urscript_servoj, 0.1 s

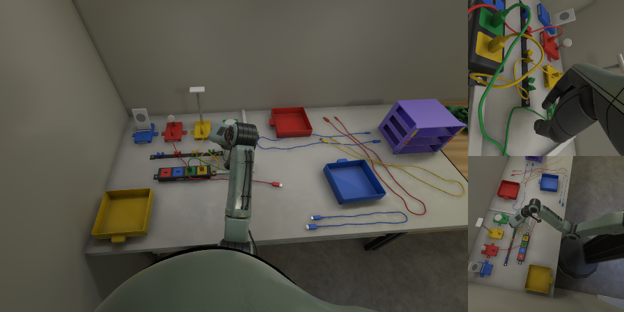R joints 22 20 106 22 -84 -63, 672 -165 50, 30 -33 -90, 79 61 4, 12, tips 20 34 148, 21 78 150, 8 52 89, -13 49 79. Torso joints 547. Base. Head -17 51. Camera 102 -22 720, 60 -18 -78, -29 -96 0
servoj([0.3875, 0.3461, 1.8481, 0.3789, -1.4747, -1.0918])
rq_move(229)
set_thumb([0.020, 0.034, 0.148])
set_index([0.021, 0.078, 0.150])
set_middle([0.008, 0.052, 0.089])
set_ring([-0.013, 0.049, 0.079])
set_torso([0.547])
set_base([0.000, 0.000, 0.0000])
set_head([-0.2980, 0.8988])

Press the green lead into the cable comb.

servoj([0.4180, 0.3645, 1.7962, 0.4948, -1.4789, -1.2787])
set_thumb([0.019, 0.035, 0.149])
set_index([0.020, 0.078, 0.151])
set_ring([-0.013, 0.048, 0.079])
set_head([-0.2953, 0.8981])
